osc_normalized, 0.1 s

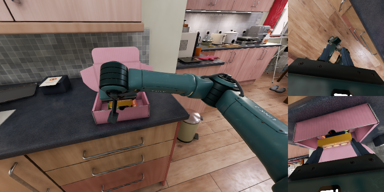R 501 6 98, 68 0 -73, 0 100 0, 90. L 264 308 133, 0 0 -100, 64 -77 0, 36. Base. Camera 117 -17 356, 82 -16 -55, -19 -98 0

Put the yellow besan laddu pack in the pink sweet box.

[0.033, 0.004, -0.085, 0.000, 0.000, 0.000, -0.58, 0.000, 0.000, 0.000, 0.000, 0.000, 0.000, 0.35, 0.000, 0.000, 0.000]
